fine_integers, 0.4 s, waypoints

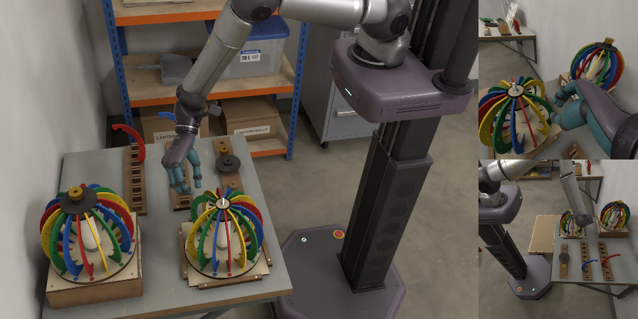R 546 116 166, -25 41 -88, 77 63 8, 17, tips 15 30 124, 24 62 125, 7 63 125, -9 38 62, -21 40 56. Base. Camera 593 923 991, -15 -72 -67, -98 19 1
54563,11561,16572,-11306,-24480,-3854,1743,1504,3026,12422,2408,6215,12495,665,6322,12508,-941,3836,6165,-2109,3965,5631,0,0,0

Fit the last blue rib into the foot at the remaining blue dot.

54435,3022,17159,-17894,-20917,-5414,1881,1509,2972,12416,2408,6341,12502,658,6392,12489,-942,3988,6554,-2124,3960,5953,0,1,0
